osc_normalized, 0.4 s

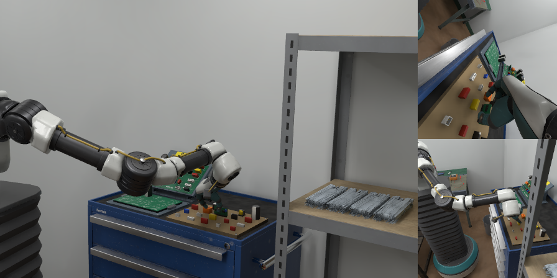R 464 -579 44, 49 -11 -86, 28 96 4, 24, tips 15 20 124, 15 74 125, 7 43 74, -10 40 66, -21 39 59. Base. Camera -1174 -1110 590, 93 31 -18, 32 -95 3

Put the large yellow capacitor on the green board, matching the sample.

[-0.007, -0.022, -0.067, 0.004, -0.006, 0.019, 0.50, 0.000, 0.000, 0.000, 0.000, 0.000, 0.000, 0.000, 0.000, 0.000, 0.000, 0.000, 0.000, 0.000, 0.000, 0.000, 0.000, 0.000, 0.000]
